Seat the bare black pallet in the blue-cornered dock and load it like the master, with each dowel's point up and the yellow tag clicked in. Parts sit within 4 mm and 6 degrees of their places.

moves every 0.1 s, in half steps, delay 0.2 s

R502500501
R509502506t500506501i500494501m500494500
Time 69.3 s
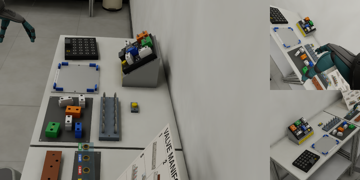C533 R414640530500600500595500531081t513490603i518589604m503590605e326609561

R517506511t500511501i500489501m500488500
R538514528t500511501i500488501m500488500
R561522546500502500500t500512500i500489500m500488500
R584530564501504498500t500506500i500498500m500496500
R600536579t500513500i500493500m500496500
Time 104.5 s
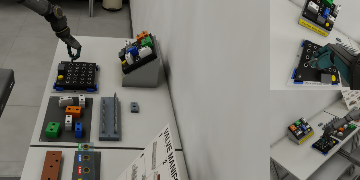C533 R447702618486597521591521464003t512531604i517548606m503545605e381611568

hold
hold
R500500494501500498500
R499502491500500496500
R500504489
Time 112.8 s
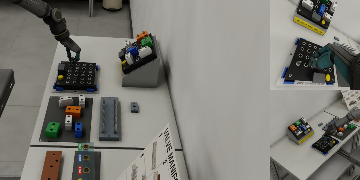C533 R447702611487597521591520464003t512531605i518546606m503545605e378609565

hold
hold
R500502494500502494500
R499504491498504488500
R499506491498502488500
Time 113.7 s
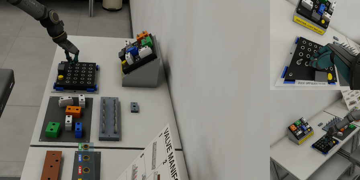C533 R447704611492597521592516463003t512531605i518546606m503545605e377609565

R490504515464500477500
R492506514470500479500
R496508509
R499512504
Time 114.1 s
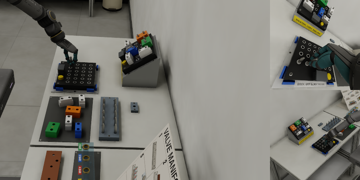C533 R446704611500600508592503462003t512531605i518546606m503545605e377610569

R500512500496500499500
hold
R501504498
R501502498
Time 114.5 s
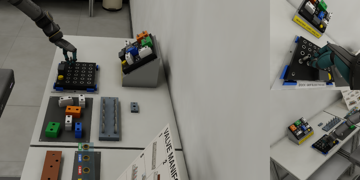C533 R445706613506600500592494462003t512531605i518546606m503545605e378612573

hold
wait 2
R501498498t501503499i500497499
Rt500499500i500499500
R501496498i500501500m500501500
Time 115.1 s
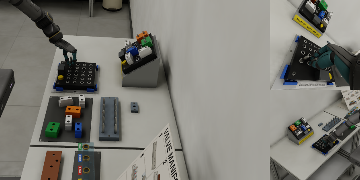C533 R445707613506600499592494462003t512531605i518546606m503545605e378612573

R501492498t500499500i500502500m500502500
R501482498t500498500i500503500m500503500
R501468498t500497500i500503500m500504500
R504442495t501495499i500507499m500506500
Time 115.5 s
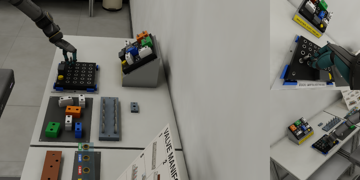C533 R445707613506600499592494462006t512529605i518548606m503546605e378612573

R511418489500502500500t501497499i499505499
R526416472500504500500t501499500
R543428451502508501500i500501500
R567454424501512503500m500501500
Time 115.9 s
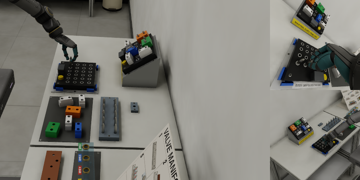C533 R446699612506600499592494462015t512525604i518553606m503552605e376610570

R584474404501516503500
R591490390501518503500
R593496382501520503500
R590500377501520503500
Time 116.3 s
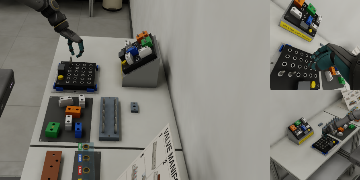C533 R454690603505600500590495457016t513525605i518554606m503553605e375609565

R585498373501520503500
R580500370501518503500
R574498368501518503500
R570500364501520503500
